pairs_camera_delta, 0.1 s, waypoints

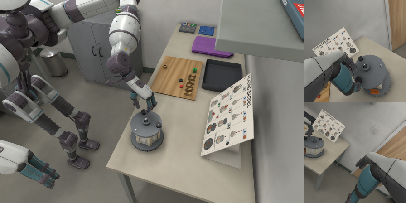R -353 205 506, 2 68 73, 96 19 -19, 119, tips 21 -14 152, 30 130 154, 6 130 155. L -47 29 880, 0 69 72, -93 -26 25, 32, tips 22 -31 153, 34 -84 154, 9 -84 154. Base. Camera 844, -2 -68 -73

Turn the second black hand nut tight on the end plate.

R: position x=+0 y=+0 z=+0 rotation rx=+0.1 ry=+0.0 rz=-0.1 index index_x=+0 index_y=+0 index_z=+0 middle middle_x=+0 middle_y=+0 middle_z=+0 | L: position x=+0 y=+0 z=-1 rotation rx=+0.9 ry=-10.5 rz=-12.0 grip=-1 thumb thumb_x=+0 thumb_y=+0 thumb_z=+0 index index_x=+0 index_y=+1 index_z=+0 middle middle_x=+0 middle_y=+0 middle_z=+0 | base forward=+1 left=+1 turn_left=+0.0
